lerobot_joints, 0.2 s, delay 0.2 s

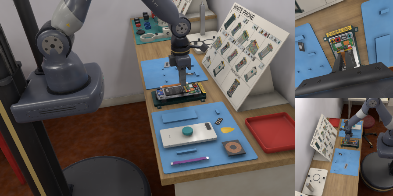R joints -1 47 96 0 37 1, 484 6 63, 0 0 -100, 1 -100 0, 11. Torso joints 505. Base. Camera 316 -914 593, 2 85 -53, 99 -10 -12
{"j1.pos": -0.9, "j2.pos": 46.5, "j3.pos": 96.3, "j4.pos": -0.4, "j5.pos": 36.9, "j6.pos": 0.6, "grip.pos": 10, "t1.pos": 504.9, "forward.pos": 0.0, "left.pos": 0.0, "turn_left.pos": 0.0}

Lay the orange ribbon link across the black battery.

{"j1.pos": -2.5, "j2.pos": 48.5, "j3.pos": 95.8, "j4.pos": 0.2, "j5.pos": 35.3, "j6.pos": 1.7, "grip.pos": 8, "t1.pos": 504.9, "forward.pos": 0.0, "left.pos": -0.1, "turn_left.pos": 0.0}
